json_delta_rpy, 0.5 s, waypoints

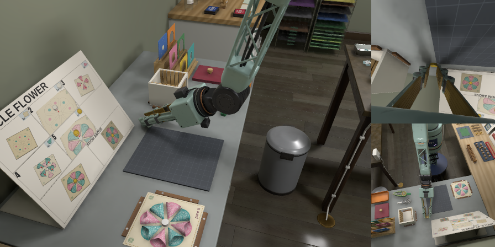R 1009 -205 28, 82 -16 -55, 20 98 0, 24. Camera 656 559 666, 22 -75 -62, -96 -28 1

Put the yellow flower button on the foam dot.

{"arm": {"position": {"x": -18.0, "y": 26.0, "z": 30.0}, "rotation": {"roll": 0.0, "pitch": -0.1, "yaw": 0.0}, "grip": 0.12}}
